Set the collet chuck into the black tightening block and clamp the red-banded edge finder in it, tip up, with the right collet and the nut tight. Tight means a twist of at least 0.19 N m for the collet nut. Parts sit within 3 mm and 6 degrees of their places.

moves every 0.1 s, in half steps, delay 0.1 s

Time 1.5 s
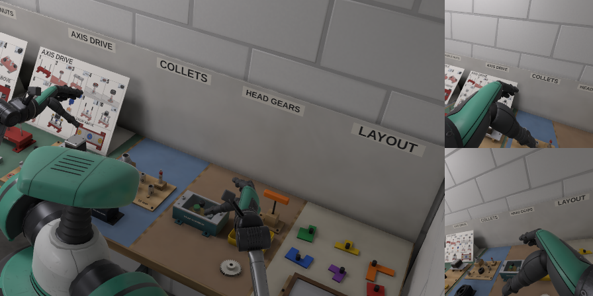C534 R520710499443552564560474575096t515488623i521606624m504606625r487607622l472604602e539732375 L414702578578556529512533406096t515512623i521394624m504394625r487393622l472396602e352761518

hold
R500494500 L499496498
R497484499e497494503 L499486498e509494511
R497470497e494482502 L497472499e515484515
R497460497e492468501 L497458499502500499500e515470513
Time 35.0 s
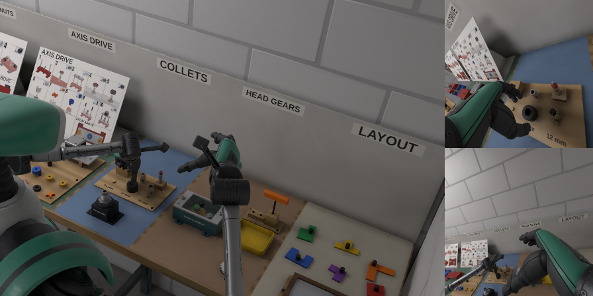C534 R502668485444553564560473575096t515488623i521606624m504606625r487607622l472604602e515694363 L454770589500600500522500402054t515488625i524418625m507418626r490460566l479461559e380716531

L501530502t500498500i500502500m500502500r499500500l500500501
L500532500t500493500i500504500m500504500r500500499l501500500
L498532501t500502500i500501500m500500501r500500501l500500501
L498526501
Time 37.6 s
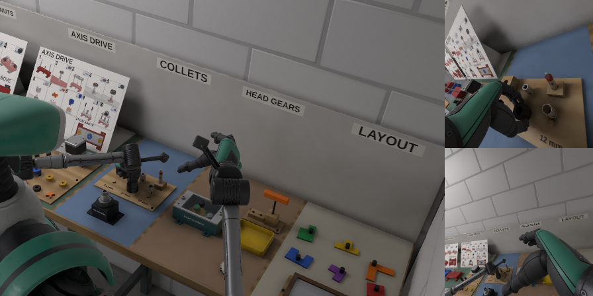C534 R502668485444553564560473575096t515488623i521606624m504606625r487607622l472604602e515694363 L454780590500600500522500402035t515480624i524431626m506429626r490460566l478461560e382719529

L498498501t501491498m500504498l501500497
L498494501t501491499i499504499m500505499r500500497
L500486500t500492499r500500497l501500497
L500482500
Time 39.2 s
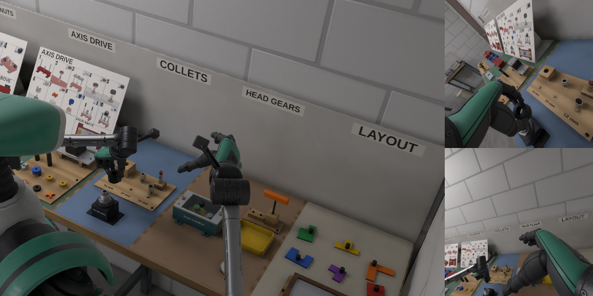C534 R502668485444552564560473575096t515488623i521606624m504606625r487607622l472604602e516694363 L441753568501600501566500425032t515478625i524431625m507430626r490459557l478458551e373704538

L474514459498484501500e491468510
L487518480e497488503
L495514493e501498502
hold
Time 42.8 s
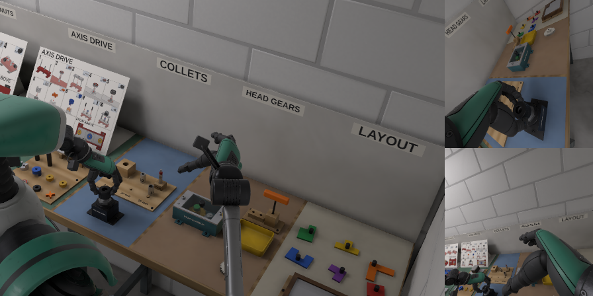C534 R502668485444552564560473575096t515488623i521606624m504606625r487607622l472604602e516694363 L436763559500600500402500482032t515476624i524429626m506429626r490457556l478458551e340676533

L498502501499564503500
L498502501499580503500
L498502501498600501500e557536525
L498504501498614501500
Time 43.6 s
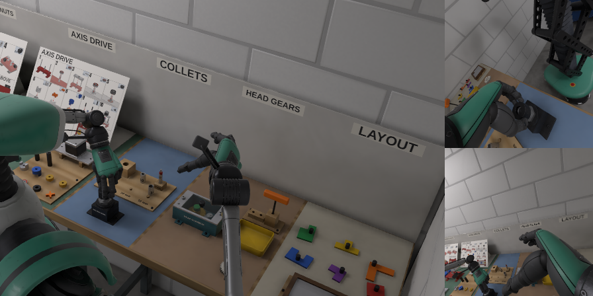C534 R502668485444553564560473575096t515488623i521606624m504606625r487607622l472604602e515694363 L435763559501600500456500590032t514477624i524431626m506430626r490457556l478458551e361690541

L499502498499618503500
L499502498500616504500e580506504
L500502500502614504500
L500502500501580502500i500503499
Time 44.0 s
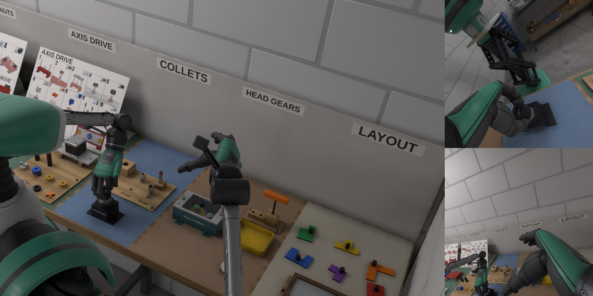C534 R502668485444553564560474575096t515488623i521606624m504606625r487607622l472604602e516694363 L435763559501600500537500593032t514479624i524432625m506432625r490457556l478458551e379692543

L499502498501536502500
L499502498
hold
L500498500500500500500
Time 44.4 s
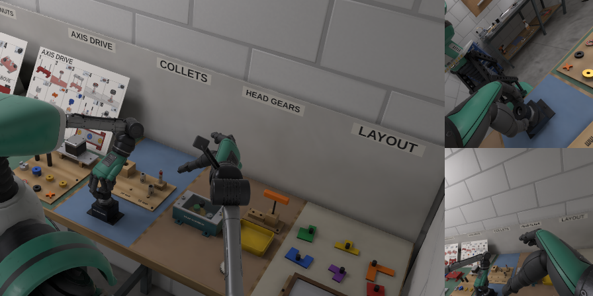C534 R502668485444552564560473575096t515488623i521606624m504606625r487607622l472604602e516694363 L435763559500600500567499574032t515479624i524432625m506432625r490457556l478458551e383692543

hold
Lt500486497m501505498
hold
Lt500488497
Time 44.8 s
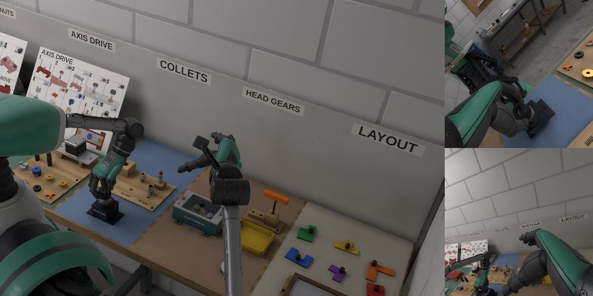C534 R502668485444553564560474575096t515488623i521606624m504606625r487607622l472604602e516694363 L436763560500600500567500574032t515478624i524432625m506431626r490457556l478458551e383692543

L499502498500498500500t500494499i499502499m500503499
L498502496500494500500t500501500i499500500m499500500
L498502496500466500500t500501500i500499500m499499500
L499502498500428500500t500501500i500498500m499498500
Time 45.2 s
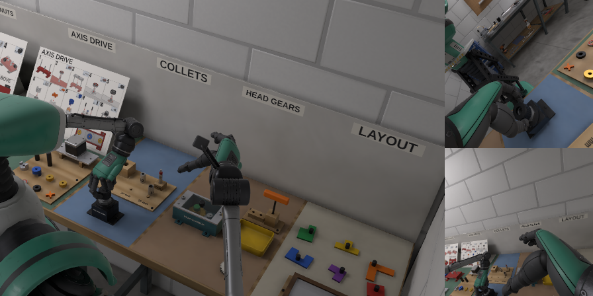C534 R502668485444553564560473575096t515488623i521606624m504606625r487607622l472604602e516694363 L436763559500600500564499577034t515480624i523431625m506431625r490457556l478458551e383692543

L498502501500400500500t500501500i501497500m500497500
L498500501499390498500t500503500i500496500m500496500
L498498501499388498500t500505500i500494500m500494500r500502503l500501501e420484496
L498496501499388498500t500503500r500502506l501502505
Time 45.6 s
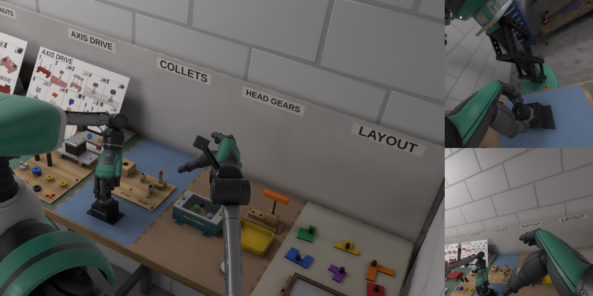C534 R502668485444552564560474575096t515488623i521606624m504606625r487607622l472604602e516694363 L436764559500600500500500600040t515483624i524428625m506427625r490457556l478458551e374693542

L500496500499386498500t501500500r500501504l500502504
L500498500501386497500t500498500m501499500r500500503l501502506
L500498500501388497500r500500502
L500498500501388497500t500499500l501501504
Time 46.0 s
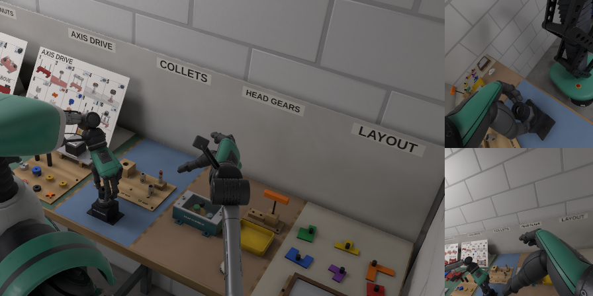C534 R502668485444552564560474575096t515488623i521606624m504606625r487607622l472604602e516694363 L435764559499600500428499569045t515484624i524424625m506423625r490459561l478461556e356688540

L500496500501400497500r500500502
L500498500501418497500r500500502
L500498500501430497500r500500502
L502498499501434497500r500500502
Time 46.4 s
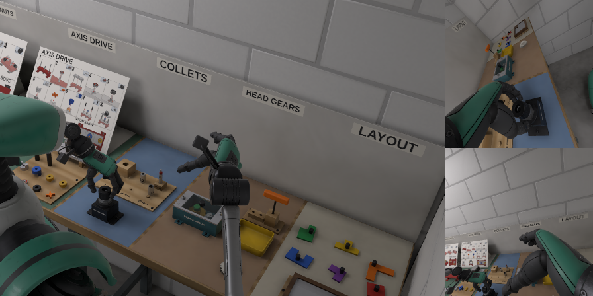C534 R502668485444552564560473575096t515488623i521606624m504606625r487607622l472604602e516694363 L435764559499600500401499510045t515483624i524424625m507423625r490459564l479461559e343679535

L502498499501438497500
L500500500499440498500
L500500500499442498500
L500500500500438500500
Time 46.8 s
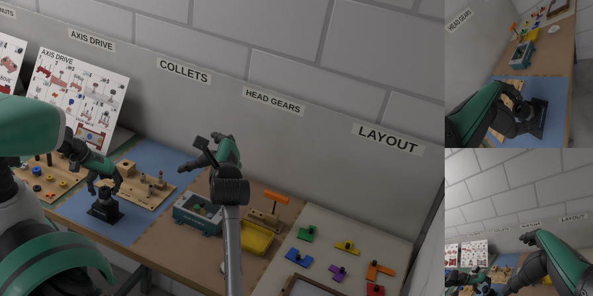C534 R502668485444553564560473575096t515488623i521606624m504606625r487607622l472604602e516694363 L435764559500600500406500467045t515483624i524424625m507423625r490459565l479461559e340676533

L500498500500428500500
L503498501502422499500
L503492503504440498500
L501484502502470499500
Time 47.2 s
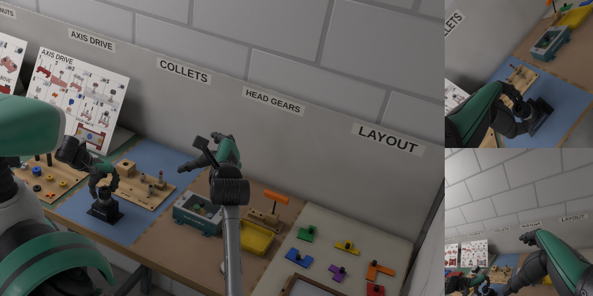C534 R502668485444553564560473575096t515488623i521606624m504606625r487607622l472604602e516694363 L435764559500600500433500426045t515483624i524424625m507423625r490459565l479461559e341678534

L501474502
L500466500
L510464509507498495500
L527468523518494486500
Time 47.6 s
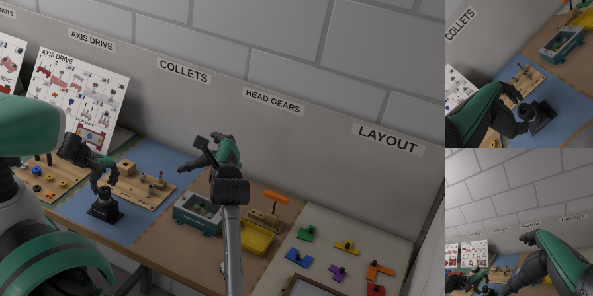C534 R502668485444553564560473575096t515488623i521606624m504606625r487607622l472604602e516694363 L436758559500600501439501421045t515483624i524424625m507423625r490459565l479461559e341677534

L538478532524490481500
L538490533528488479500
L538496532529488476500
L537498530529488476500
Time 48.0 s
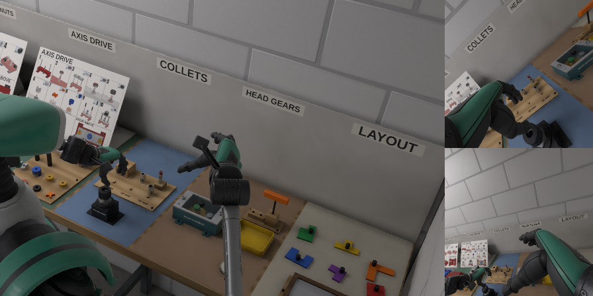C534 R502668485444553564560473575096t515488623i521606624m504606625r487607622l472604602e516694363 L444754566513597518446523419045t515483624i524424625m507423625r490459565l479461559e343680535

L537498530526488475500e532528512
L538500532526488475500
L545498537519486479500
L549502542506484484500
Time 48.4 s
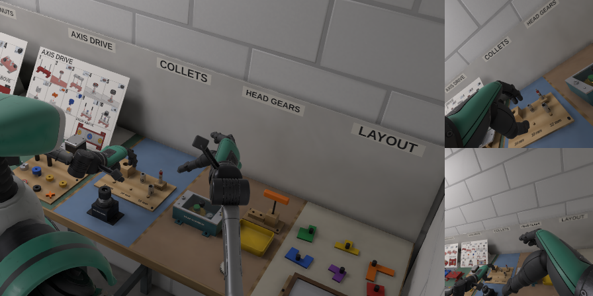C534 R502668485444553564560473575096t515488623i521606624m504606625r487607622l472604602e516694363 L452753574527589538459546421045t515483624i524424625m507423625r490459565l479461559e349686537

L550500546493484494500
L549498547481484506500
L546498541471486515500
L543498538468488516500
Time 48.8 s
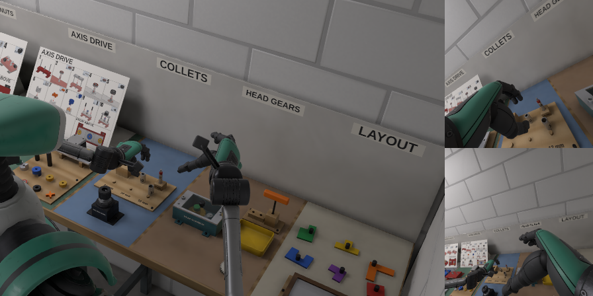C534 R502668485444553564560473575096t515488623i521606624m504606625r487607622l472604602e516694363 L462754583523591534469540414045t515483624i524424625m507423625r490459565l479461559e360693540

L541502539468488516500
L541504539470488517500
L543506538471490519500
L545512539471490519500
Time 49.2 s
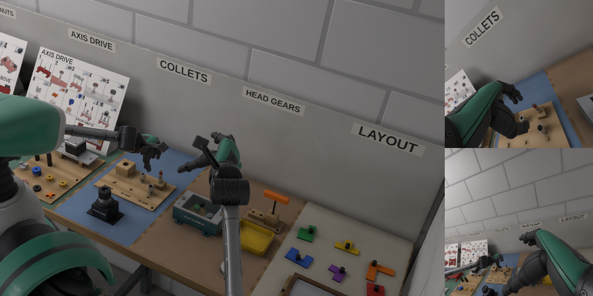C534 R502668485444553564560473575096t515488623i521606624m504606625r487607622l472604602e516694363 L471755590509599513473516405045t515483624i524424625m507423625r490459565l479461559e374695542

L538518532478492514500
L521524517488494507500
L505520507
hold
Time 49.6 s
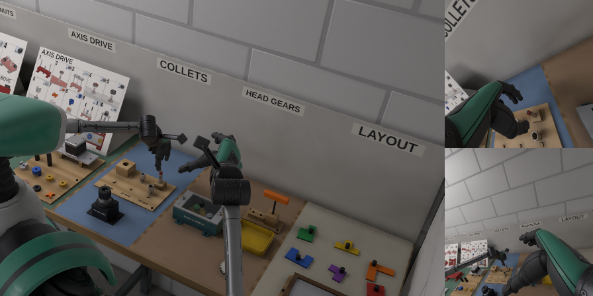C534 R503668485444553564560474575096t515488623i521606624m504606625r487607622l472604602e516694363 L477759595500600500477500403045t515483624i524424625m507423625r490459565l479461559e391697541

hold
L498500501
Lm500501500
L501508502t500495500i500504500m500505500
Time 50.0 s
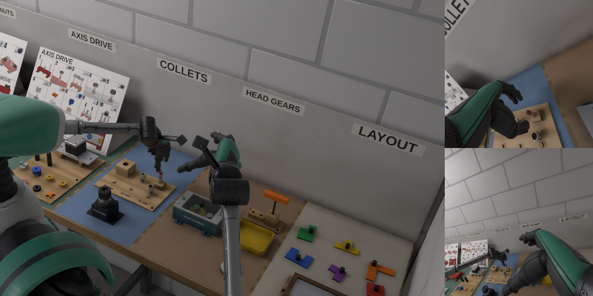C534 R502668485444553564560473575096t515488623i521606624m504606625r487607622l472604602e516694363 L477760595500600500478500403045t515483624i524424625m507423625r490459565l479461559e391697541

L501516502e506498499
L498526501t500495500i500504500m500505500
L499530503500500500500t500496500i500504500m500505500
L500534500t500496500i500504500
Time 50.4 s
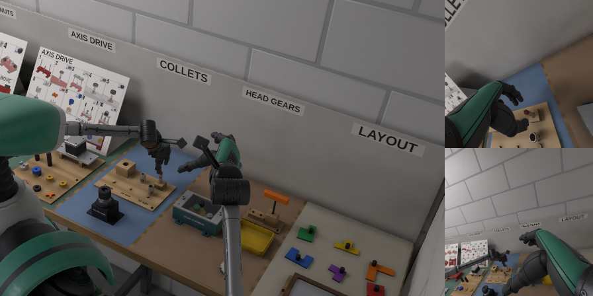C534 R502668485444552564560473575096t515488623i521606624m504606625r487607622l472604602e515694363 L477764595500600500478500403035t515478624i524428625m507429625r490459565l479461559e392697540

L500530500t500499500i500499500m500501500
L500524500t501491498i499503499m500505498r500500499l500499499
L500516500t500499500i500501500m499500500r500501501l500499500
L500510500t500494499i500503500m500503499r500501500
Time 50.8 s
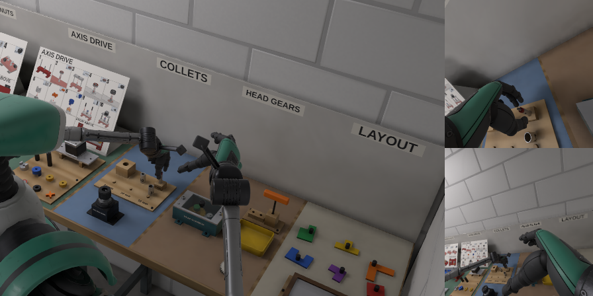C534 R502668485444553564560474575096t515488623i521606624m504606625r487607622l472604602e515694363 L477770595500600500478500403026t516473624i523431625m507433625r490459565l479461559e394700539

Lt501489497i500505499m500505498r500500497l500500498
Lt500502501i500500501m500499501r500500501l500501501
Li500499501m500497501r500500501
Lt499507502i500497501m500497502
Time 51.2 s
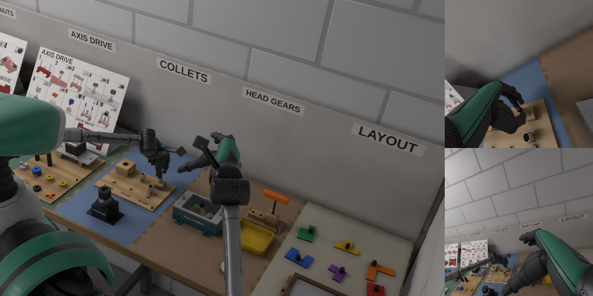C534 R502668485444553564560473575096t515488623i521606624m504606625r487607622l472604602e515694363 L477771595500600500478500403019t516468623i524433625m506435624r490460565l478461559e394700539

Lt499497500i500505500m500504500
hold
Lt500495500m500505500
Lt500496500i500505500m500505500
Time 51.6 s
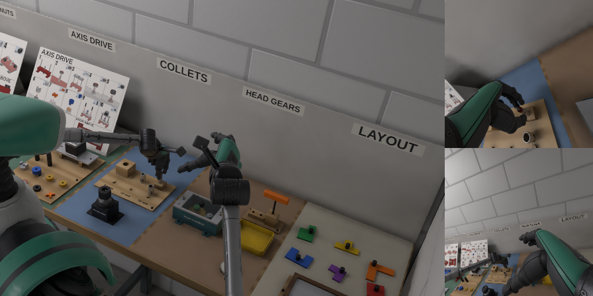C534 R502668485444553564560473575096t515488623i521606624m504606625r487607622l472604602e515694363 L477771595500600500478500403017t515469624i524436625m506437625r490460566l478461560e394700539

Lt500497500i500505500m500505500
Lt500496500i500505500m500505500
Lt500496500i500505500m500505500
Li500505500m500505500
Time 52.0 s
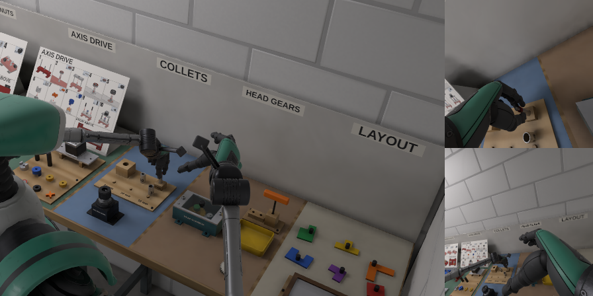C534 R502668485444553564560473575096t515488623i521606624m504606625r487607622l472604602e515694363 L477771595500600500478500403008t515465624i524442625m506442625r490460566l478461560e394700539

Lt500501500i500506500m500505500
Lt500499500i500502500m500501500
Lt500494498i499501499m500501499r500500499l501499498
Lr500500497
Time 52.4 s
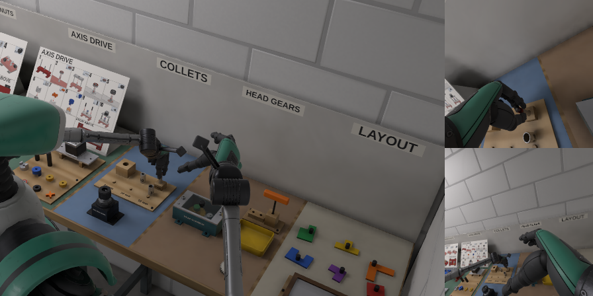C534 R502668485444553564560473575096t515488623i521606624m504606625r487607622l472604602e515694363 L477771596500600500478500403006t515466625i524445626m506445626r490460566l478461560e394700539

L499496498t501492498i499502499m500503499l501500497
L499488498t501494499r500500497l500500497
L500480500i500504499r500499498
L500472500t500495499r500499498l500499498
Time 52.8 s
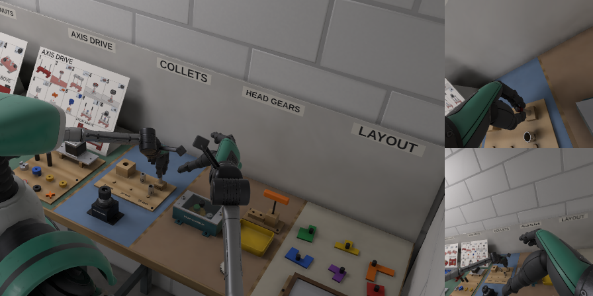C534 R502668485444553564560474575096t515488623i521606624m504606625r487607622l472604602e515694363 L477769595500600500478500403004t515464624i524444626m507445626r490460563l479461556e394700539

L495452493500502500500
L485426487500506500500
L468416472500510500500
L450420456498512501500
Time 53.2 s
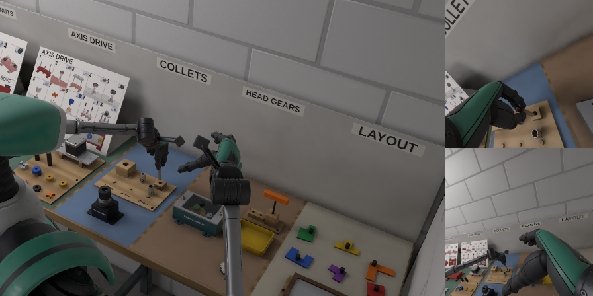C534 R502668485444552564560474575096t515488623i521606624m504606625r487607622l472604602e515694363 L475758594500600501475501403004t515464625i524445626m507445626r490459561l479460555e389697541

L435436441498512501500e406462510
L426450434498514501500e403460503
L421464429498514501500e401462493
L421472428498514501500
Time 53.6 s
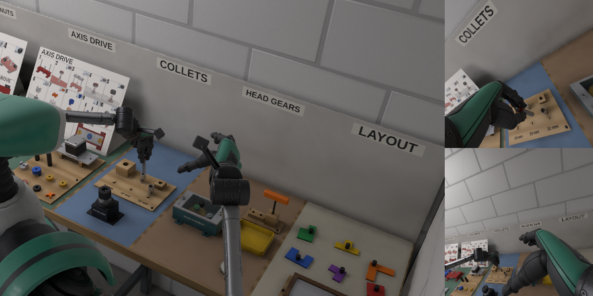C534 R502668485443552564560474575096t515488623i521606624m504606625r487607622l472604602e516694363 L461746582500600501466501406004t515464625i524445626m507445626r490459561l479460555e370689543

L418480427499514503500
L417488425499514503500
L423496429498512501500
L432502438498508501500
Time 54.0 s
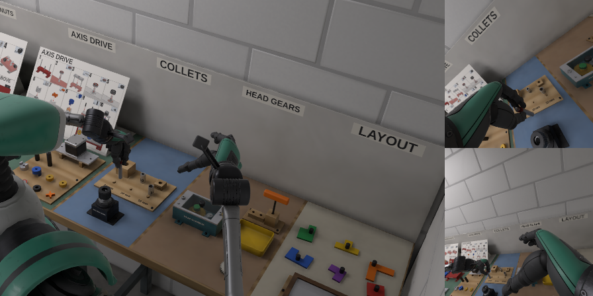C534 R502668485443552564560474575096t515488623i521606624m504606625r487607622l472604602e515694363 L444742567500600501457501410004t515464625i524445626m507445626r490459561l479460555e351681539

L450512456498506501500
L474520476
L492520491
hold
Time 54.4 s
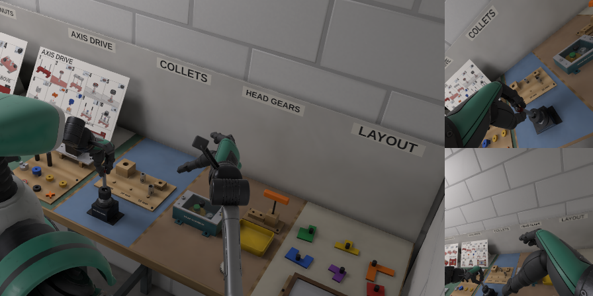C534 R502668485444552564560473575096t515488623i521606624m504606625r487607622l472604602e515694363 L436744559500600501454500411004t515464625i524445626m507445626r490459561l479460555e341675534

L500502500
hold
hold
hold
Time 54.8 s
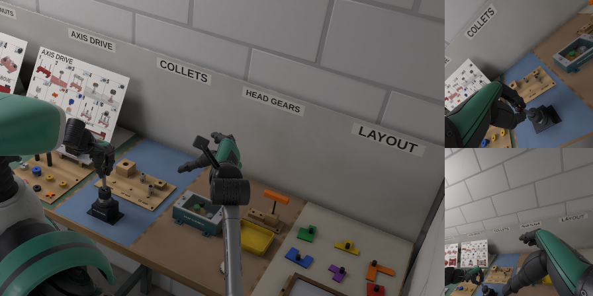C534 R502668485444553564560473575096t515488623i521606624m504606625r487607622l472604602e515694363 L436745559499600500454500411004t515464625i524445626m507445626r490459561l479460555e341675534

L499502503
L500506504i499502499m499504497r500499499
L501510502
L500510500
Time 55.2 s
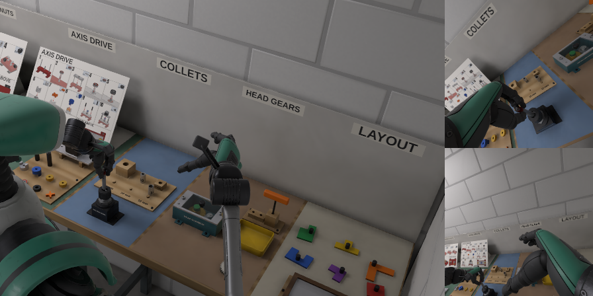C534 R502668485444553564560473575096t515488623i521606624m504606625r487607622l472604602e515694363 L436746560500600500454500411004t515464625i524445626m506445625r490459561l479460555e341675534

L500510500m500503499
L500510500
L500508500
L500506500
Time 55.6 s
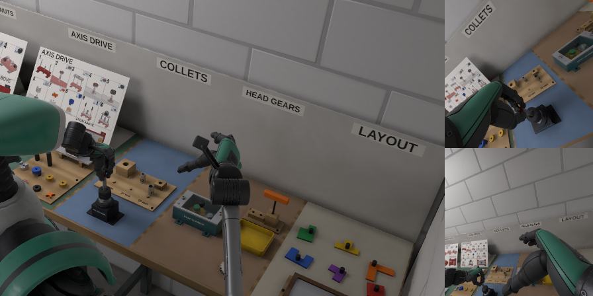C534 R502668485444553564560473575096t515488623i521606624m504606625r487607622l472604602e515694363 L436748559499600500454500411004t515464625i524444626m506446625r490458560l479460555e341676534

L500506500
L500508500
L500510500
L499510498
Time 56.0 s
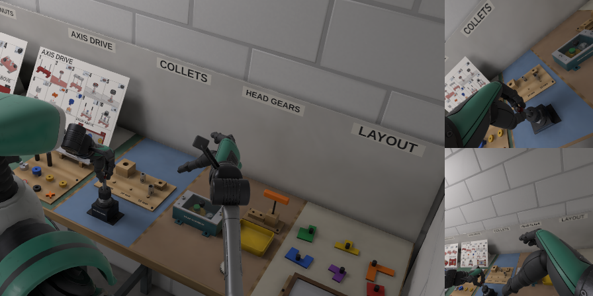C534 R502668485444553564560473575096t515488623i521606624m504606625r487607622l472604602e515694363 L436750560499600500454500411004t515464625i524444626m506446625r490458560l479460555e342677534

L499510498
L500510500
L500512500
L500512500
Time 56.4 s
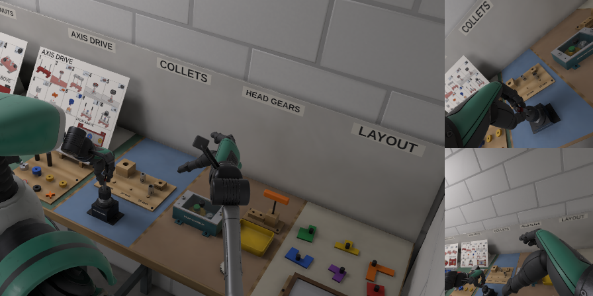C534 R502668485444553564560473575096t515488623i521606624m504606625r487607622l472604602e515694363 L436752559500600500454500411004t515464625i524444626m506446625r490458560l479460555e342677535

L500512500
L500510500
L500510500
L500510500
